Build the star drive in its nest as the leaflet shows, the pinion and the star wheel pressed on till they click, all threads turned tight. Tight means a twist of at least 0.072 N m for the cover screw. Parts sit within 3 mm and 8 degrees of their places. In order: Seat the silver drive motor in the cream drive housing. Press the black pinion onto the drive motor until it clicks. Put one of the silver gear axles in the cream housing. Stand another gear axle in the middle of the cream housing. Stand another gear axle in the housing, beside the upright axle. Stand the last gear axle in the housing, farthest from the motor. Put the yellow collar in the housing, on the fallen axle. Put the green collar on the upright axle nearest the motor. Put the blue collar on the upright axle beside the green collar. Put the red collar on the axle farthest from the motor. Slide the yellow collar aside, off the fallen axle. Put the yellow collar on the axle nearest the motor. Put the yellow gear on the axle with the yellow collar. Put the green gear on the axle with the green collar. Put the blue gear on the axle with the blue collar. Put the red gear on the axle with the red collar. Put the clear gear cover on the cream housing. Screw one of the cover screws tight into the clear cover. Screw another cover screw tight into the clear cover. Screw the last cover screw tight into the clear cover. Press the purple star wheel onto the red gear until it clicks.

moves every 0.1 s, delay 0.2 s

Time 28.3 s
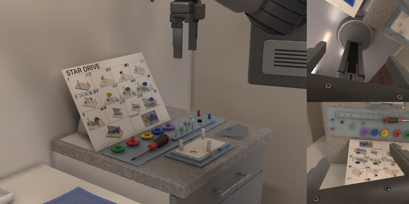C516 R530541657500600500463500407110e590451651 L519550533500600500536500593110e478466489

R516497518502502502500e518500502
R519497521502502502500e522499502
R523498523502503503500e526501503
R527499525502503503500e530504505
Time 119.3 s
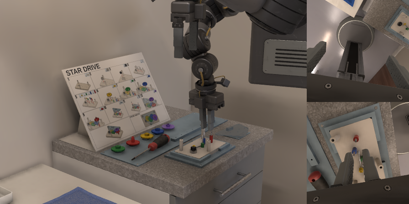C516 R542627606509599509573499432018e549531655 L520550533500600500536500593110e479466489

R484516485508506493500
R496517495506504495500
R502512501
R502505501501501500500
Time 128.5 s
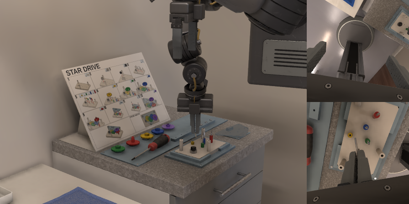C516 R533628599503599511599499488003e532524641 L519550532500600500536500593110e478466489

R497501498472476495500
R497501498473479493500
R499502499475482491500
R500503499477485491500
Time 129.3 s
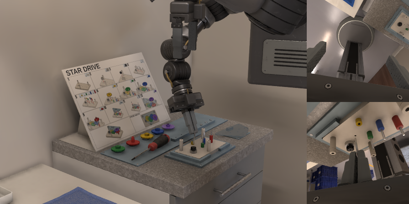C516 R532629599526581448590500544003e554529659 L519550533500600500536500593110e479466489

R500501500493500497500
hold
hold
hold
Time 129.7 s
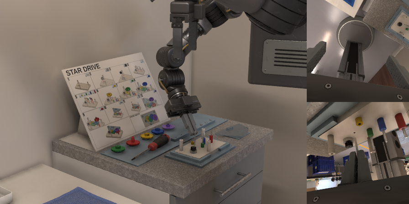C516 R532629599532569435589500545003e553533657 L519550533500600500536500593110e479466489

R501502499
R501504499
R501506499
R500505500
hold
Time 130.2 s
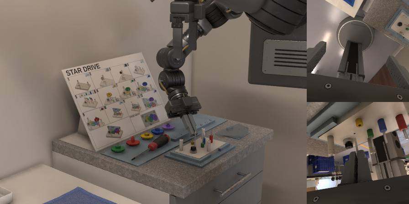C516 R532630598532569435589500545003e553534657 L519550532500600500536500593110e479466489

R500501500
hold
hold
R501501500
R501502500
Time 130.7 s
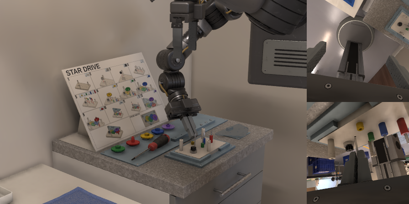C516 R532632599532569435589500545003e552535656 L519550533500600500536500593110e479466489

R501504500
R500504500
R500506500500500499500
R500506500
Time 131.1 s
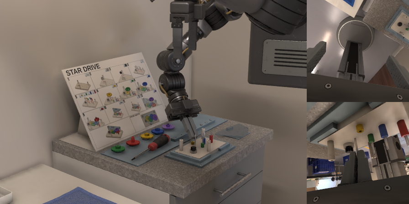C516 R532633599532569435589501545003e552536656 L519550533500600500536500593110e478466489

R500505500
hold
hold
R500500500500500501513
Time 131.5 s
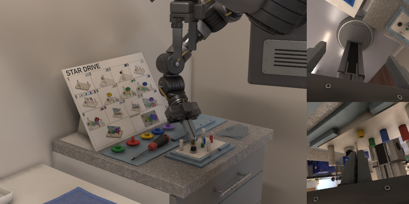C516 R532635599533568435589500545003e551537655 L519550533500600500536500593110e479466489

hold
R500500500500500500500
hold
R500500500501500500500
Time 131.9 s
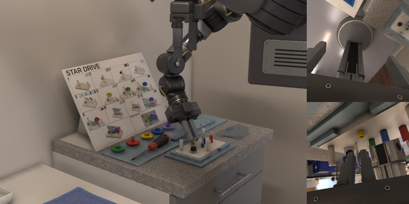C516 R532635599532568435590500545016e552537655 L519550533500600500536500593110e478466489

R500499501503500501500
R499498502506500503500
R498497504510500505500
R497496506513501507507
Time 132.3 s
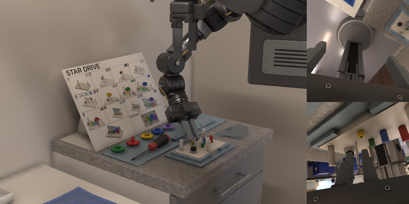C516 R532635599532570436589500545016e552537655 L519550533500600500536500593110e479466489

R497496507517507508500e511482512
R496496509519515508500e516485514
R498497511521525506500
R499498512521532505500
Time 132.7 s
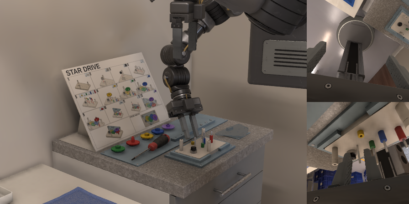C516 R531633602521585451592500539023e555531659 L519550533500600500536500593110e479466489

R502502511522537503500
R503505510522540500500
R502507506519540497500e481504489
R500507503517538495500e470505482
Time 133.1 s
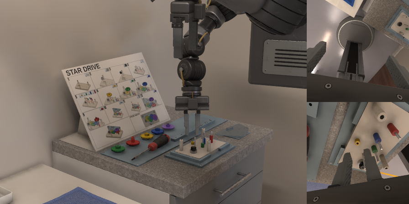C516 R531633606499597475600499493023e562529663 L519550533500600500536500593110e479466489

R499506501513532495500e471507480
R499504500509526496500e478506484
R501502500505516497500e486502490
hold
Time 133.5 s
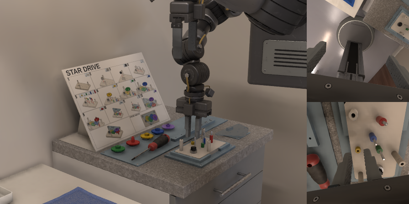C516 R531636607498600497584500446023e553532658 L519550532500600500536500593110e479466489

hold
hold
R500505500
R500510500
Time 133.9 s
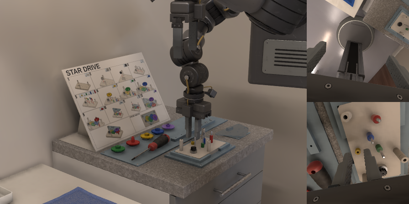C516 R532636608500600500578500438023e550532655 L519550533500600500536500593110e478466489

R500512500
R500511500
hold
hold
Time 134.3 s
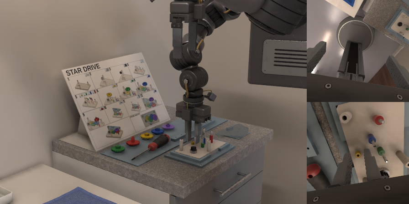C516 R532640608500600500578500438023e550535655 L519550532500600500536500593110e478466489

hold
R500500500500500500477
hold
hold
hold
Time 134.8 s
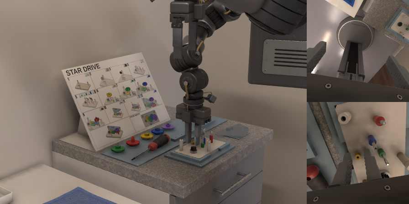C516 R532641608500600500578500438023e550536654 L519550532500600500536500593110e478466489

hold
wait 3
R500494499
R500486499
R499476497
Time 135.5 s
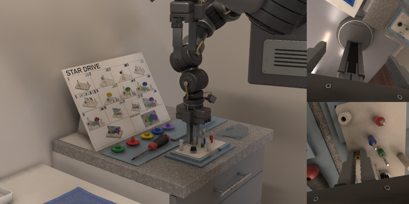C516 R532641608500600500578500438010e550536654 L519550532500600500536500593110e478466489

R499470493
R497472484e485482494
R496479477e478487486
R496489478e479494484
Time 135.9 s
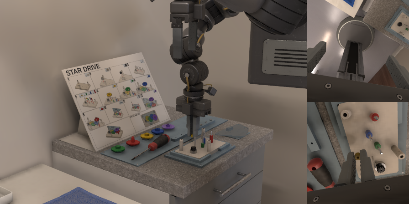C516 R532632606500600500578500438010e549531655 L519550533500600500536500593110e478466489

R496497482e486501489
R498501490e492502493
hold
hold
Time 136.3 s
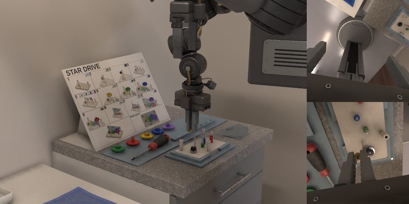C516 R530627598500600500578500438010e542528650 L519550532500600500536500593110e479466489

hold
R500500500
hold
R503501500
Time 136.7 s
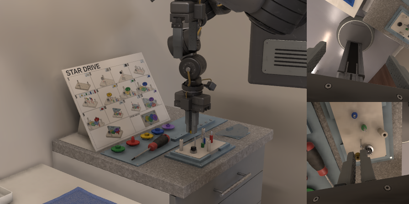C516 R530627597500600500578500438010e541528649 L519550533500600500536500593110e478466489

R508503501
R510506502
R506508501
R502509500
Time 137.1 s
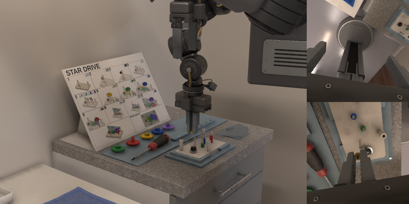C516 R531628597500600500578500438010e541528649 L519550532500600500536500593110e478466489

R500508500
R500506499
hold
hold
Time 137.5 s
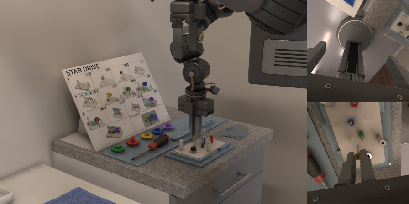C516 R533631598500600500578500438010e542531650 L519550533500600500536500593110e478466489

hold
R500505500
R500510500
R500516500
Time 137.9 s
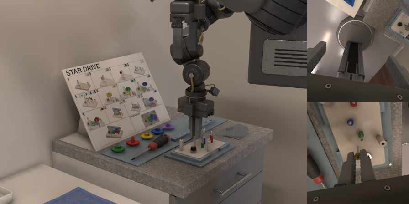C516 R533632598500600500578500438010e543532650 L519550533500600500536500593110e478466489

R500519500
R500517500
R501513500500500501510
R500507500500500501508
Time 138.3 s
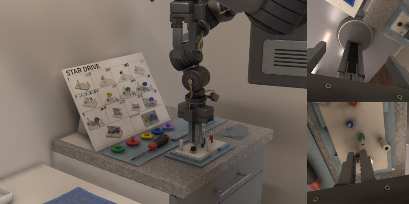C516 R533638598500600500578500438010e543537649 L519550532500600500536500593110e478466489

hold
hold
hold
hold
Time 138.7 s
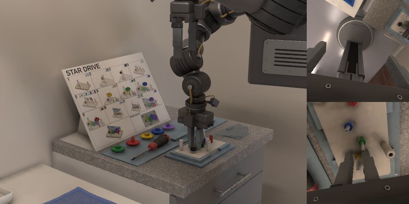C516 R533641598500600500578500438018e544539649 L519550533500600500536500593110e478466489

R500492500500500500508
R500482500e495485501
R498469501e495475505
R495460504e496469506
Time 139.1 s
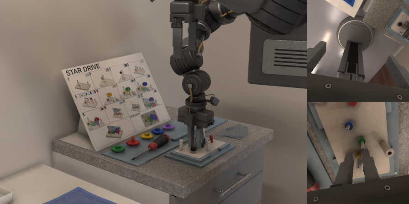C516 R533639598500600500578500438018e544539649 L519550533500600500536500593110e478466489

R486458511e500464509
R477465519e504465511
R468481527
R462499531
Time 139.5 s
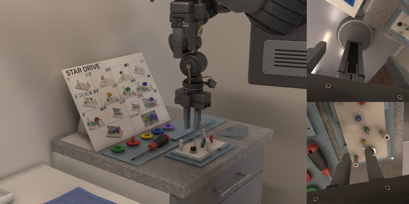C516 R529624601499600500579501438026e543527651 L519550532500600500536500593110e479466489

R460512533
R460520532
R461523531500500500500e493509493
R462524530
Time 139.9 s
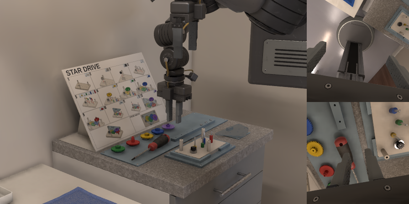C516 R514624613500600500578500438026e545521654 L519550533500600500536500593110e479466489

R465522529
R468521526
R475517521
R483511514
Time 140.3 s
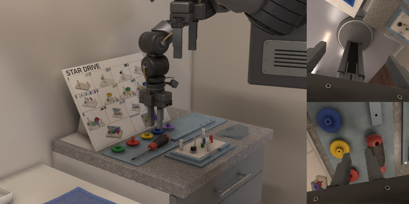C516 R499633626501600500579499438026e542526650 L519550532500600500536500593110e479466489

R492505507
R497502501
hold
hold
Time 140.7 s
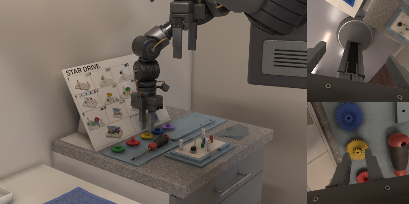C516 R493637631500600500579499438026e539530647 L519550533500600500536500593110e479466489

R500504500
R500509500
R500512500
R500511500
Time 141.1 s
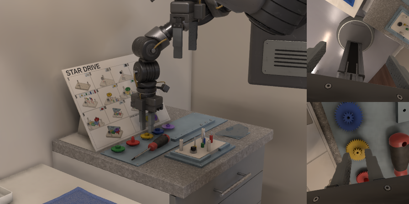C516 R493638631500600500579500438026e538530646 L519550533500600500536500593110e479466489

hold
R500502500
hold
R500500500500500500474
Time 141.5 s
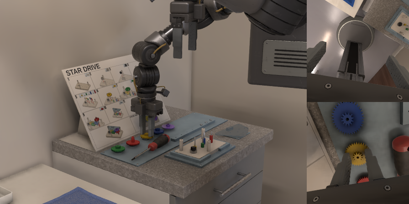C516 R493642631500600500578500438026e538533645 L519550533500600500536500593110e479466489

hold
hold
hold
hold
hold
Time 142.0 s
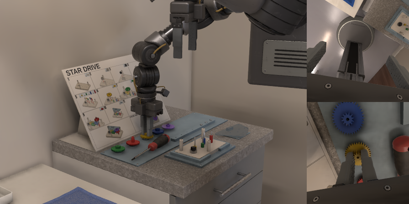C516 R493642631500600500578500438013e538533645 L519550533500600500536500593110e479466489

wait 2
R501491499
R504481496
R513475487e506481511
R525476476e509481513
R534480465e510487512
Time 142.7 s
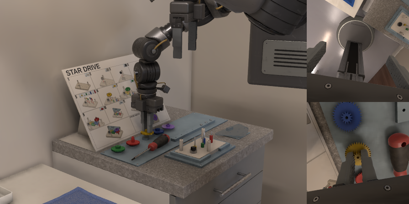C516 R494637630500600500578500438013e539531646 L519550533500600500536500593110e479466489

R540487460e508496508
R542491458e504501503
R543493459e500501500
R540493460
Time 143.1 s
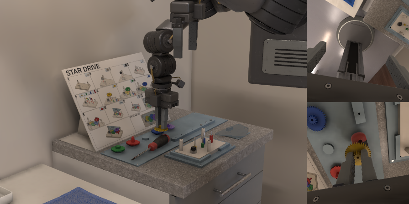C516 R508630615499600500578501438013e542525651 L519550533500600500536500593110e478466489

R537493462
R529495470
R521496480
R511498490
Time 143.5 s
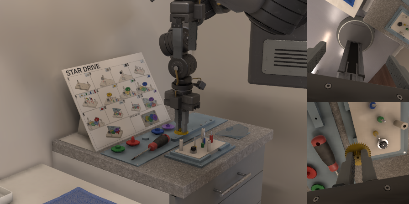C516 R523627599500600500578500438013e541527650 L519550533500600500536500593110e478466489

hold
hold
hold
R506501502
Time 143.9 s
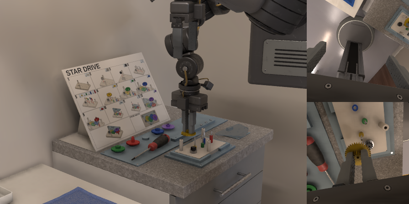C516 R527626596500600500578500438013e539528648 L519550533500600500536500593110e478466489

R513502504
R515504505
R512505505
R507507503
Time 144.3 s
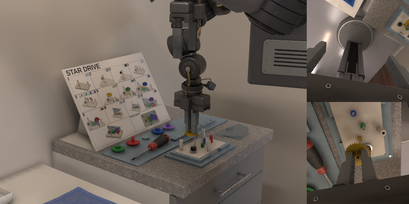C516 R530627597500600500578500438013e541528649 L519550532500600500536500593110e478466489

R502507501
R500507500
R500506499
R500504500
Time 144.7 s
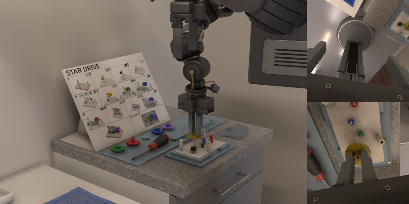C516 R533630598500600500579500438013e543531650 L519550533500600500536500593110e478466489

hold
hold
hold
R500506499
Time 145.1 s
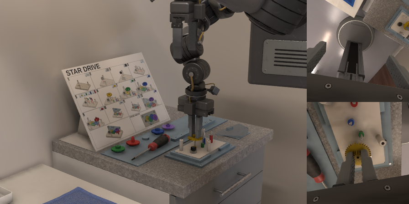C516 R533631598500600500578500438013e543532650 L519550533500600500536500593110e478466489

R500513499e499507497
R500517500
R500516500500500500510
R500510500500500500508
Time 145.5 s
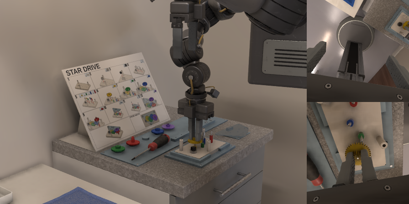C516 R533635598500600500578500438013e543534650 L519550532500600500536500593110e478466489

hold
hold
hold
hold
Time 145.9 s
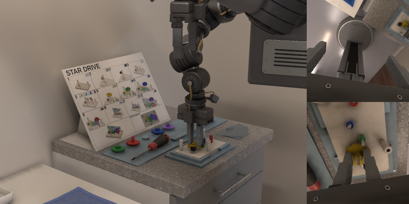C516 R533638598500600500579500438021e544537649 L519550533500600500536500593110e479466489

R500491500500500500505
R499481500
R492469500
R482464500
R466474501
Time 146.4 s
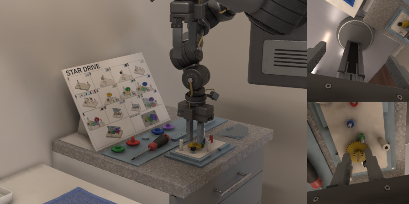C516 R533634598500600500579500438026e543534650 L519550533500600500536500593110e478466489

R453490501500500500500e484485488
R446504503e482493484
R445511503
R444514503
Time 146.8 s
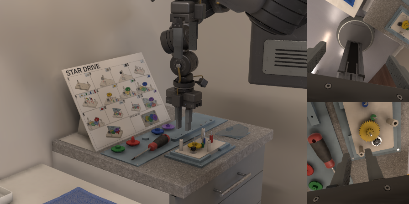C516 R520624598500600500578500438026e539525648 L519550532500600500536500593110e479466489

R445514502
R445515502
R446515502
R447514502
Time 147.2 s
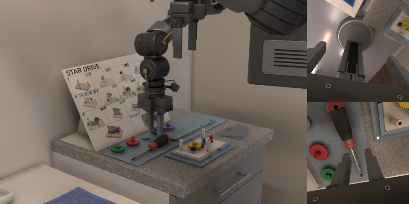C516 R497630600501600500579499438026e530527638 L519550533500600500536500593110e479466489

R452513502
R462510502
R474507501
R487504501
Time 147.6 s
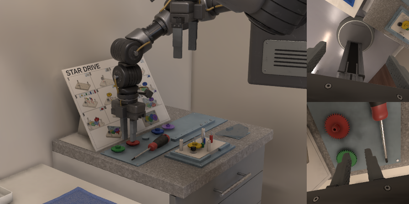C516 R476635601501600500579499438026e522532623 L519550533500600500536500593110e479466489

hold
hold
hold
hold
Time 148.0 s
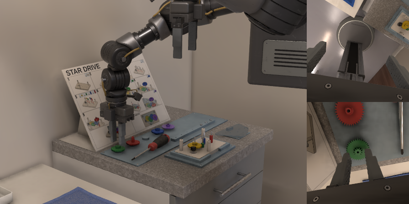C516 R469637601500600500579500438026e519535616 L519550532500600500536500593110e479466489

hold
R500504499
R500509499
R500512500
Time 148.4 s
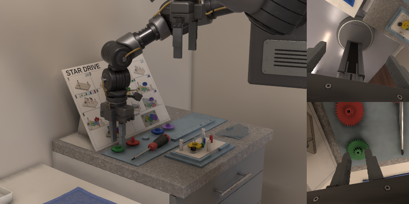C516 R469637601500600500579500438026e519535616 L519550533500600500536500593110e479466489

R500511500
R500507500
hold
hold
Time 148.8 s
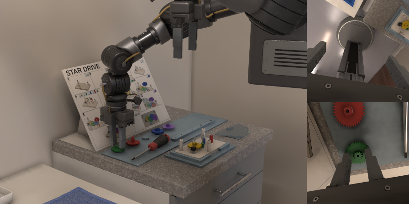C516 R469641601500600500579500438026e519538614 L519550533500600500536500593110e479466489

R500500500500500500474
hold
hold
hold
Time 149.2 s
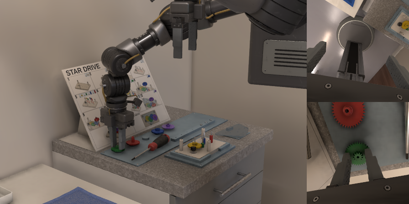C516 R469642601500600500579500438021e519538613 L519550532500600500536500593110e479466489

hold
hold
R502492500e499490506
R505485500
R517482501
